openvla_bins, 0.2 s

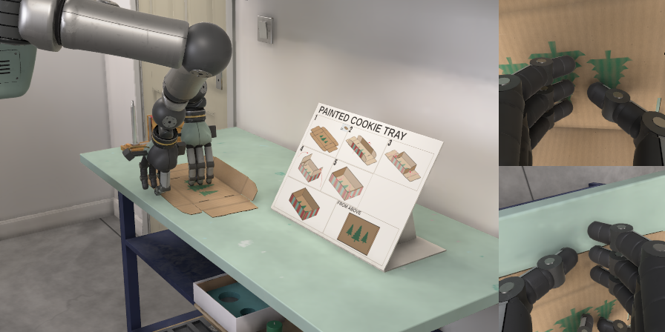R -232 51 1736, -21 74 64, -43 -65 62, 9, tips 0 -13 143, 23 14 147, 0 14 147, -23 14 147. L -131 29 1802, 6 98 17, -28 -14 95, 11, tips 0 14 143, 23 -15 147, 0 -15 147, -23 -15 147. Base. Camera 628, 0 -95 -32

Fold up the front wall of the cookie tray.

129 123 129 135 131 116 35 128 127 128 128 128 128 128 128 128 128 128 128 127 128 127 128 128 128 78 128 128 128 128 128 128 128 128 128 128 128 128 128 128 128
